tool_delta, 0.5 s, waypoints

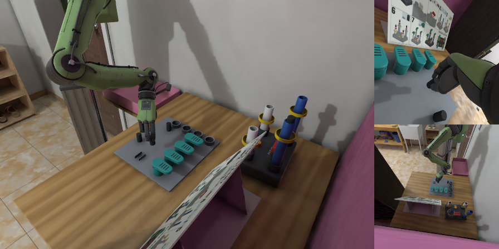R -133 582 679, 0 98 -18, 2 -18 -98, 13, tips 16 32 124, 24 61 125, 6 60 126, -10 43 56. Base. Camera 662, 0 61 79, 100 0 0

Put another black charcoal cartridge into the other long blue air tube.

R565519457489496483488t501518494i499492498m500490496r500499501 B500500500
